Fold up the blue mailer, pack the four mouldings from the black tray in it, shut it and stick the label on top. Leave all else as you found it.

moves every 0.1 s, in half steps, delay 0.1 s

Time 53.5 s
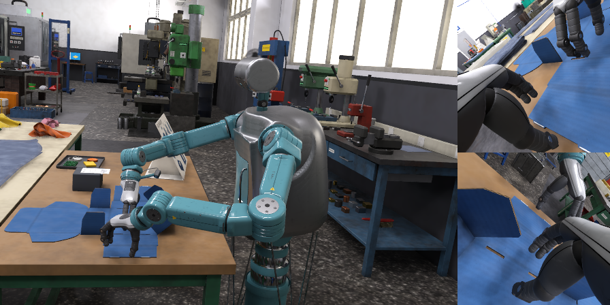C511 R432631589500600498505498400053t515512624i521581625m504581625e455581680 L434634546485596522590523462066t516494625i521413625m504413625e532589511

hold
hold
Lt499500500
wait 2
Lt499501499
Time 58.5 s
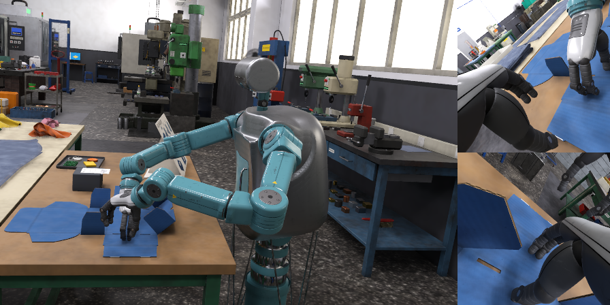C511 R433636580500600499504499400057t513506624i521577625m504579625e458580669 L435618543485596522590522462066t515493624i521413625m504413625e532584508

Rt502513500i500501500 L506536458
Rt502510500i500504500m500501500
Rt502509500i500505500m500502500 L499506494
Rt502507500
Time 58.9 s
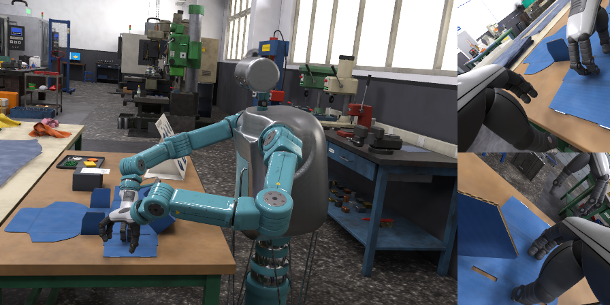C511 R434636578500600500504500400054t513507624i521574625m504578625e459579667 L436624535485596522590522462066t515493624i521413625m504413625e535584508

Rt502506500i500504500m500502500
Rt502507500
Rt502509500i500501500
Rt502511500i500499500m500500501 L496502499
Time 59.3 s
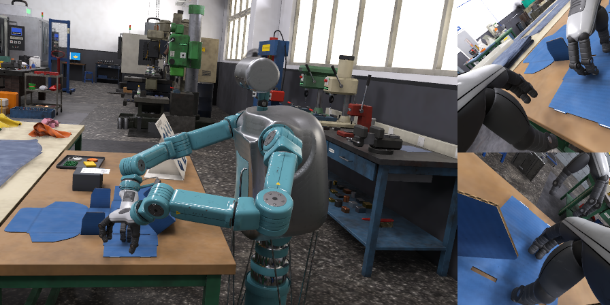C511 R434636578500600499504499400057t513507624i521578625m504579625e459579667 L436624535485596522590522462066t515493624i521413625m504413625e535584508

Rt502513500i500497500m500499500
hold
hold
R500516512t502511500i500500501 L495506505498498498500t500503500i500497500m500498500
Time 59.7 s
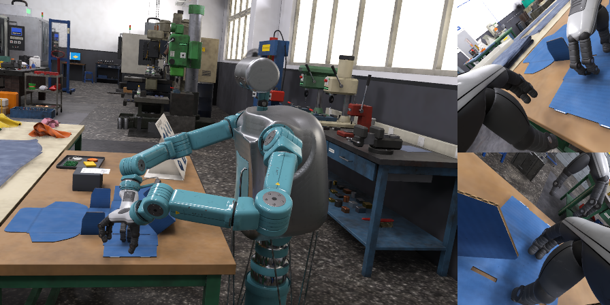C511 R434636578500600499504499400056t513507624i521576625m504579625e459579667 L436625535486597522590522462066t515494624i521413625m504413625e535585508

R497516526 L490510510497494495500
R493516535t502507500i500501500m500501500 L487512514495494495500t500505500i500495500m500495500
R493516539i500500499 L487510514495494495500t500502500i500498500m500498500
R493516539t501496501i500501500 L489510514495494495500t500505500i500495500m500495500
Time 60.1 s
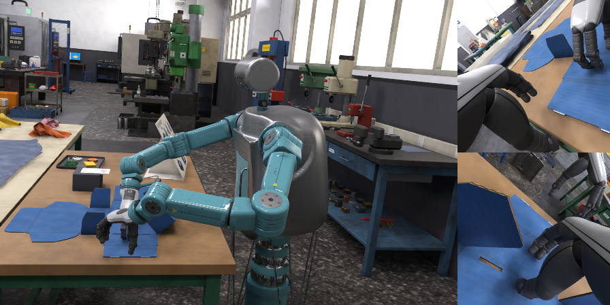C511 R433636582500600499504499400044t514519623i521578626m504579625e457580671 L435626536487597519591519464072t515496624i521410625m504410625e533585509

R493516539i500502500m500501500 L487510514495494495500t500502500i500498500m500498500
R495516528t500487502i500503501m500502501 L487510514495494495500t500506500i500494500m500494500
Rt499484502i500502500 L489510514496494497500t500502500i500498500m500497500
R499516508500498500500t499481501 L492508509498496498500t500506500i500494500m500494500
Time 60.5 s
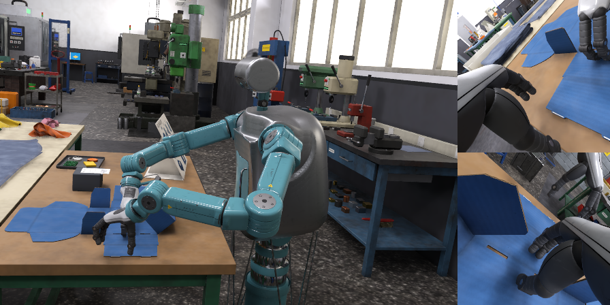C511 R432636587500600498504498400042t516524623i521581626m504581625e456581678 L432628539490598515594514468083t515502624i521404625m504404625e529587510

Rt499481501
Rt499481501 Li500497500
R498500500t498482500
hold
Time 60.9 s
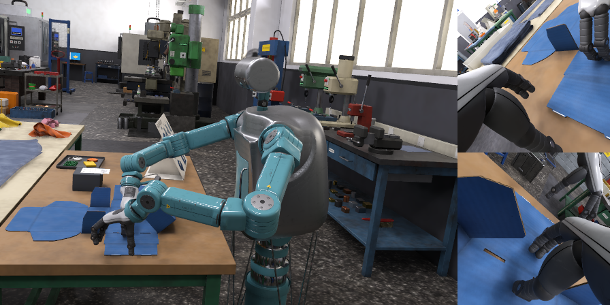C511 R432636587500600498505498400052t516515624i521581625m504582626e456581678 L431629540491599514594513469092t515507624i521399625m504400625e528587511

Rt499494499
Rt500507500
Rt501511501
hold
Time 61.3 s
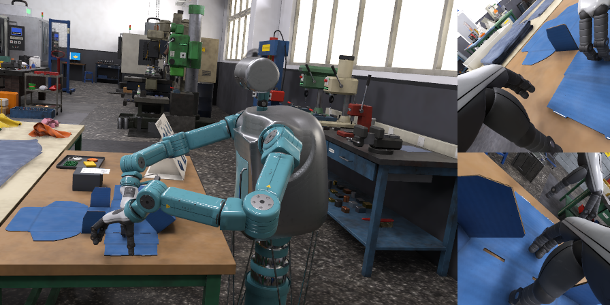C511 R432636587500600498505498400061t514505624i521581625m504582626e456581678 L431629540491599514594513469093t515507624i521399625m504400625e528587511

R500502500t500506500 Lt500501500i500499500m500498500
R502508500t500505500 L496504509498496498500t500502500i500498500m500497500
R502516500 L490510521495492495500t500501500i500499500m500499500
R500520500t501505500 L487514528493492495500t500503499i500497499m500496500
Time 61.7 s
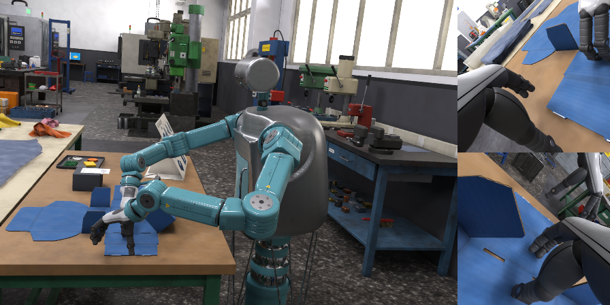C511 R432636587500600498505498400056t515510624i521581625m504582626e456581678 L431629541491599514595512470095t515508624i521398625m504398625e528588511

L487514528493492495500t500501500i500499500m500498500
Rt501506500 L489518524495492495500t500503499i500497499m500496500
Rt501507500 L491520517496496497500
L494524511498498498500
